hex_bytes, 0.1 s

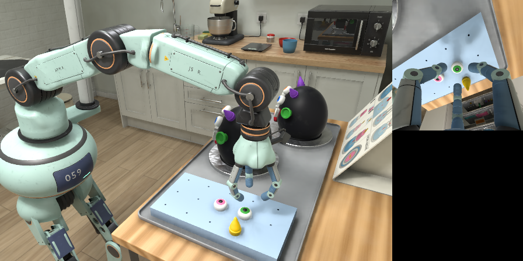R 113 457 551, 0 100 -1, 0 -1 -100, 47, tips 0 -31 147, 27 16 146, -28 16 146. Base. Camera 561, -2 47 88, 100 4 0

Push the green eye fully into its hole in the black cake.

800800800800800800AC88008008008008008008008008007DB7BE803
